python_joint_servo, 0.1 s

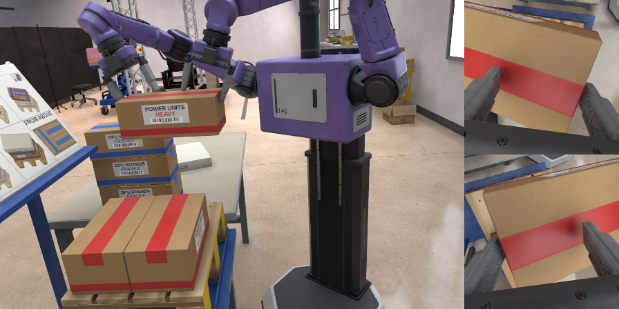R joints 129 30 60 56 14 -137 41, 554 -223 429, -22 28 -94, -55 76 35, 94. L joints 170 -7 38 89 23 -68 92, 449 -77 426, 21 -27 -94, -55 76 -34, 94. Torso joints 712. Base. Camera 1077 639 565, -67 -67 -32, -69 72 -9
right.servo_j([2.248, 0.528, 1.053, 0.981, 0.240, -2.387, 0.722])
right.gripper.move(0.094)
left.servo_j([2.960, -0.127, 0.671, 1.561, 0.408, -1.195, 1.608])
left.gripper.move(0.094)
torso.move(0.712)
base.move(0.000, 0.000, 0.000)

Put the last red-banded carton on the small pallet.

right.servo_j([2.253, 0.536, 1.064, 1.005, 0.278, -2.380, 0.730])
left.servo_j([2.968, -0.124, 0.675, 1.563, 0.406, -1.143, 1.599])
base.move(0.008, 0.000, 0.013)
